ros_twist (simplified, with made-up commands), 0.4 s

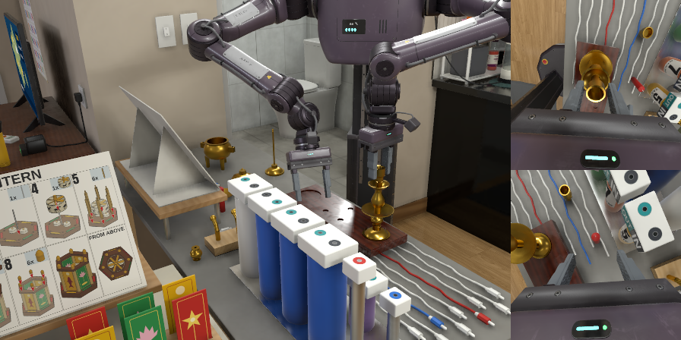R 412 -85 153, 37 21 -91, 50 -87 0, 68. L 368 76 218, 0 0 -100, 81 -58 0, 38. Base. Camera 1552 199 733, -86 -33 -39, -34 94 -5

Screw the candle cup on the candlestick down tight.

right_twist: {linear: {x: 0.000, y: 0.000, z: 0.000}, angular: {x: 0.00, y: 0.00, z: 0.00}}
right_gripper: {position: 0.068}
left_twist: {linear: {x: 0.001, y: 0.002, z: 0.002}, angular: {x: 0.00, y: 0.00, z: 2.06}}
left_gripper: {position: 0.038}
cmd_vel: {linear: {x: 0.000, y: 0.000}, angular: {z: 0.000}}
